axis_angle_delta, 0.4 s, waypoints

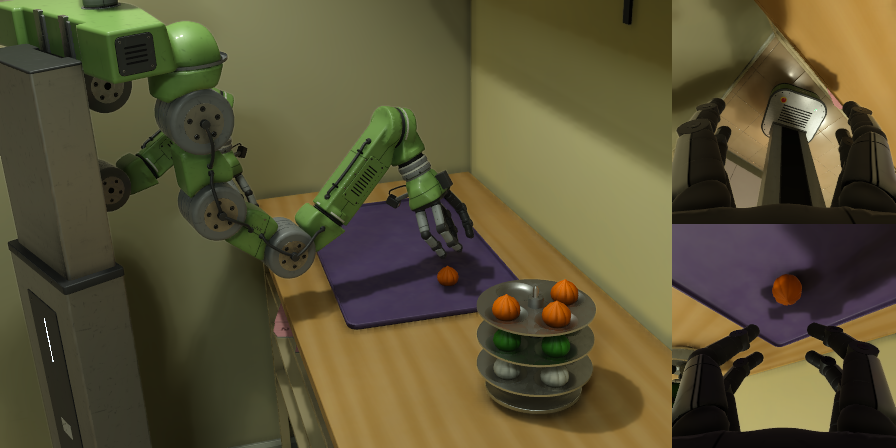R 509 -390 950, 21 -44 -87, 90 44 -1, 53, tips 18 -35 147, 18 34 147, -18 34 146, -18 -34 146. L 344 193 901, 0 0 -100, 31 -95 0, 126, tips 18 74 147, 18 -74 147, -18 -74 147, -18 74 147. Base. Camera -632 -1531 1663, 55 74 -38, 78 -62 -6

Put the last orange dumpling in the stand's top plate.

right position: 0.2 0.7 -1.7; rotation: 0.50 -0.86 -0.06 0.7; gripper: 5.3; thumb: 0.0 0.0 0.0; index: 0.0 0.0 0.0; middle: 0.0 0.0 0.0; ring: 0.0 0.0 0.0
left position: 0.0 0.0 0.0
base: 0.0 0.0 0.0
